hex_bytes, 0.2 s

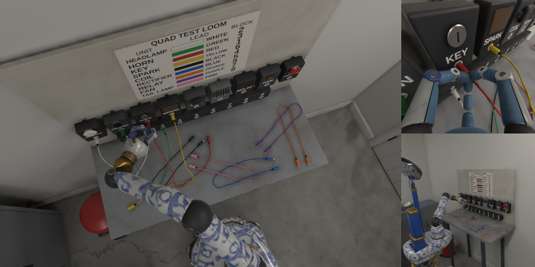R -211 1042 371, 34 39 86, 76 42 -49, 0, tips 0 -6 130, 8 4 133, -8 4 133. Base. Camera 1225, 0 95 32, 100 0 0

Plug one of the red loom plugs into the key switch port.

7FF8257D9800800800E5180080080080080080080A7EF7FE800800800
